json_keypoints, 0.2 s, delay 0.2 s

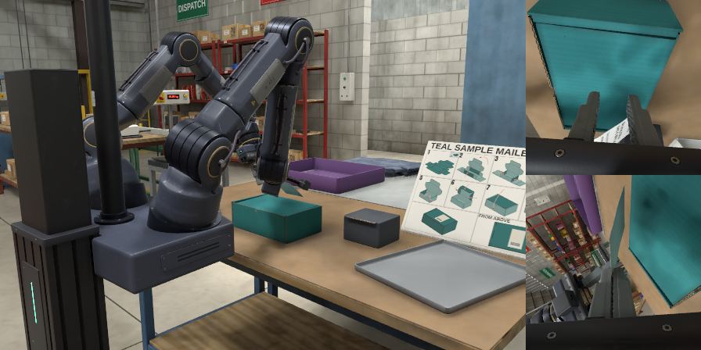R 465 -73 171, 75 58 -33, -42 4 -91, 0. L 522 31 147, -3 -42 -91, 100 -7 0, 28. Base. Camera -543 -927 443, 73 66 -19, 67 -74 -2
{"right": {"points": [375.5, -142.1, 209.6, 469.5, -73.0, 179.7, 461.0, -72.3, 161.4]}, "left": {"points": [526.1, 81.2, 255.5, 546.3, 28.8, 146.7, 498.0, 32.3, 146.8]}, "base": [0.0, 0.0, 0.000]}

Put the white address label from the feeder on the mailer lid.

{"right": {"points": [373.2, -132.1, 210.3, 467.1, -62.8, 180.5, 458.6, -62.1, 162.3]}, "left": {"points": [526.1, 81.0, 255.6, 546.4, 28.8, 146.7, 498.1, 32.3, 146.8]}, "base": [0.0, -0.2, 0.001]}
